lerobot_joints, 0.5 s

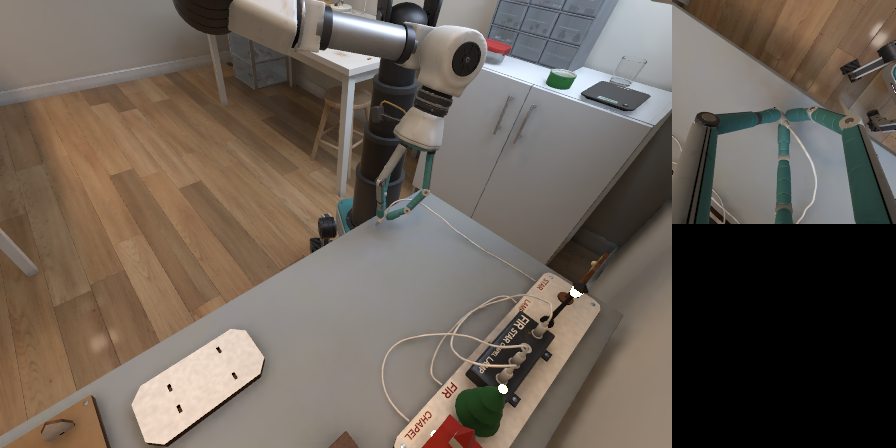R joints 55 37 -103 123 37 -97 -26, 402 -141 42, 18 -29 -94, -47 81 -34, 7, tips 0 -11 198, 7 4 199, -9 5 199. Torso joints 480. Base. Camera 853 -349 473, -70 17 -70, 19 98 5
{"j1.pos": 54.6, "j2.pos": 36.6, "j3.pos": -103.3, "j4.pos": 122.9, "j5.pos": 37.0, "j6.pos": -97.2, "j7.pos": -26.0, "grip.pos": 4, "thumb_x.pos": 0.0, "thumb_y.pos": -10.9, "thumb_z.pos": 197.8, "index_x.pos": 7.4, "index_y.pos": 4.1, "index_z.pos": 198.9, "middle_x.pos": -8.8, "middle_y.pos": 4.9, "middle_z.pos": 198.5, "t1.pos": 479.8, "forward.pos": 0.0, "left.pos": 0.0, "turn_left.pos": 0.0}

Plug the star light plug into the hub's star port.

{"j1.pos": 56.7, "j2.pos": 42.4, "j3.pos": -88.5, "j4.pos": 117.5, "j5.pos": 51.1, "j6.pos": -79.2, "j7.pos": -28.6, "grip.pos": 11, "thumb_x.pos": 0.0, "thumb_y.pos": 5.0, "thumb_z.pos": 191.8, "index_x.pos": -20.6, "index_y.pos": -8.9, "index_z.pos": 184.9, "middle_x.pos": 19.2, "middle_y.pos": -8.1, "middle_z.pos": 185.5, "t1.pos": 479.7, "forward.pos": 0.0, "left.pos": -0.2, "turn_left.pos": 0.0}
